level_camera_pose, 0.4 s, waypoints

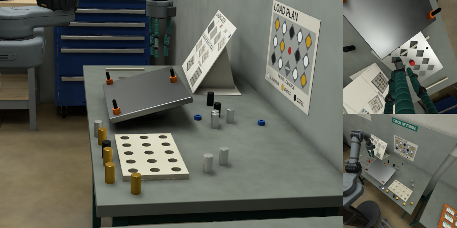R -26 505 2126, 2 100 -4, -95 0 -32, 42. Base. Camera 1483, 2 33 94, 100 -5 0
R493626782502600496405500468042 B500500500

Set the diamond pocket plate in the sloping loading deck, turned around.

R482631796501600496400501493042
